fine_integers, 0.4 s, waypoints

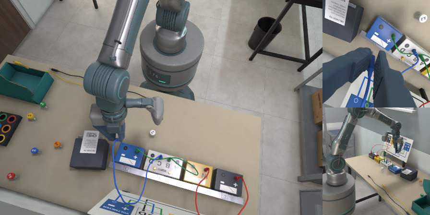R 604 80 227, 19 5 -98, -49 87 -5, 10. Base. Camera 712 258 830, -39 -16 -91, -45 89 4
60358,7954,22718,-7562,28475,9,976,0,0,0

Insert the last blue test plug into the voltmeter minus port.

58713,7614,12573,-5315,27011,1588,608,-1,9,2
